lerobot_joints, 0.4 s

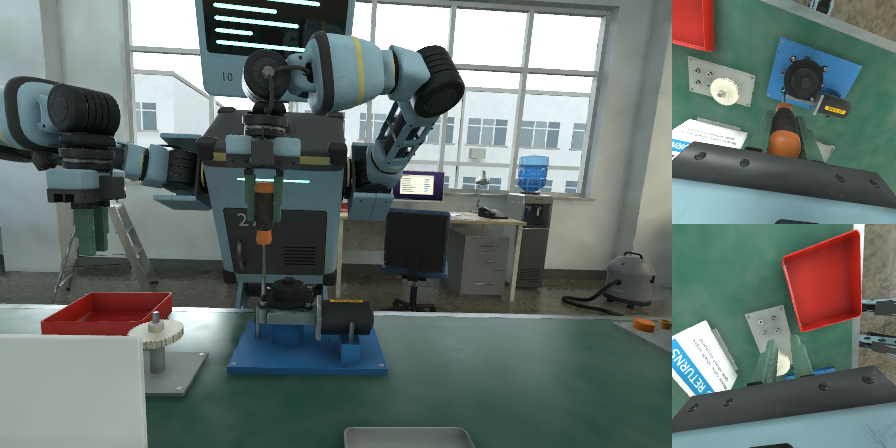R joints 137 55 -95 118 -77 94 -26, 441 -250 188, 1 0 -100, -100 2 -1, 19. L joints 155 15 -106 99 124 -80 79, 441 21 248, 0 0 -100, -6 100 0, 29. Torso joints 375. Base. Camera 995 107 318, -99 6 -15, 5 100 4
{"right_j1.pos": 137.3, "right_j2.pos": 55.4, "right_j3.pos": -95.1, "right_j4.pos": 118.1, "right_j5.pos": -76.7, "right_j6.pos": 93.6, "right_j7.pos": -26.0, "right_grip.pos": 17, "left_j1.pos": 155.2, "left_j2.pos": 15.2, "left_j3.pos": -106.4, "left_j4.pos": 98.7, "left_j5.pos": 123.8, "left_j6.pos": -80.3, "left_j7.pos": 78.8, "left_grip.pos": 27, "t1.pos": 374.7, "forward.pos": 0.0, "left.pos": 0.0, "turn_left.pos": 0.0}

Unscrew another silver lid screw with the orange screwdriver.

{"right_j1.pos": 137.1, "right_j2.pos": 55.3, "right_j3.pos": -95.2, "right_j4.pos": 118.1, "right_j5.pos": -76.8, "right_j6.pos": 93.5, "right_j7.pos": -26.1, "right_grip.pos": 17, "left_j1.pos": 160.9, "left_j2.pos": 13.0, "left_j3.pos": -113.0, "left_j4.pos": 98.8, "left_j5.pos": 129.1, "left_j6.pos": -75.4, "left_j7.pos": 121.8, "left_grip.pos": 0, "t1.pos": 375.4, "forward.pos": -0.1, "left.pos": 0.2, "turn_left.pos": 0.0}
